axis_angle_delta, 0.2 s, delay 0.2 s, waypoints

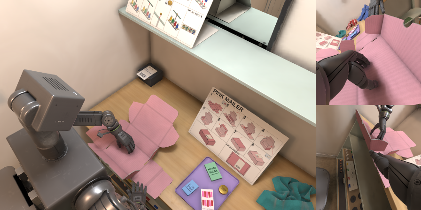R 223 -77 861, 4 5 -100, 61 79 6, 25, tips 47 87 63, 23 121 81, 3 129 85, -15 119 85, -33 103 72. L 348 185 865, -4 -2 -100, -27 96 -1, 50, tips 13 -8 104, 18 -70 105, 3 -70 105, -10 -71 102, -23 -73 92. Base. Camera 31 -453 2052, 42 49 -77, 76 -65 0

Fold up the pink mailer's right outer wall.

right position: -4.2 1.0 -5.6; rotation: 0.27 -0.33 -0.91 23.3; gripper: 2.5; thumb: 0.0 0.0 0.0; index: -0.1 0.0 0.1; middle: -0.1 0.0 0.0; ring: -0.1 0.2 -0.3; little: -0.1 0.0 -0.2
left position: -0.3 0.1 -1.2; rotation: 0.14 0.97 0.19 0.9; gripper: 5.4; thumb: -0.2 -0.1 0.0; index: 0.0 0.1 0.0; middle: 0.0 -1.0 0.3; ring: 0.0 0.0 0.0; little: 0.0 -0.1 0.0
base: 0.0 -0.1 0.0
